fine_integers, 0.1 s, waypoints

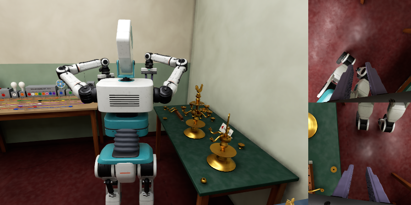R 438 -150 348, -10 0 -99, 6 100 0, 32. L 380 183 306, -8 -6 -99, 74 -68 -2, 32. Base. Camera -1013 -116 741, 94 -5 -34, -5 -100 2
43773,-14983,34776,-849,-30402,-22,3231,38044,18323,30633,28518,12544,-1546,3212,0,0,0

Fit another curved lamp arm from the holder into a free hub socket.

43726,-15028,34931,-854,-30435,-33,3231,37915,18394,30722,28537,12547,-1517,3212,4249,268,1145
